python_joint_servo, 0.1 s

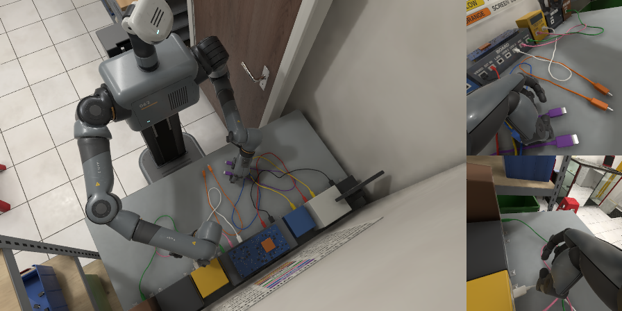R joints 66 38 -72 68 -120 107 2, 576 -198 106, 32 -14 -94, -69 -71 -13, 6, tips 17 30 108, 25 62 109, 6 44 75, -13 40 67. L joints -22 19 -16 129 33 -72 -8, 370 152 28, -20 -20 -96, -85 52 7, 13, tips 17 -26 108, 26 -67 109, 6 -44 74, -13 -40 67. Torso joints 765. Base. Camera 674 -149 1342, -26 25 -93, 53 84 7
right.servo_j([1.150, 0.669, -1.248, 1.181, -2.088, 1.866, 0.042])
right.gripper.move(0.006)
right.move_thumb(0.017, 0.030, 0.108)
right.move_index(0.025, 0.062, 0.109)
right.move_middle(0.006, 0.044, 0.075)
right.move_ring(-0.013, 0.040, 0.067)
left.servo_j([-0.384, 0.340, -0.279, 2.252, 0.578, -1.259, -0.133])
left.gripper.move(0.013)
left.move_thumb(0.017, -0.026, 0.108)
left.move_index(0.026, -0.067, 0.109)
left.move_middle(0.006, -0.044, 0.074)
left.move_ring(-0.013, -0.040, 0.067)
torso.move(0.765)
base.move(0.000, 0.000, 0.000)

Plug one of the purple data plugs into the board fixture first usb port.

right.servo_j([1.182, 0.728, -1.335, 1.108, -1.899, 1.871, 0.179])
right.move_thumb(0.016, 0.030, 0.108)
right.move_index(0.025, 0.061, 0.109)
left.servo_j([-0.400, 0.331, -0.299, 2.219, 0.560, -1.214, -0.151])
left.move_thumb(0.016, -0.026, 0.108)
torso.move(0.766)
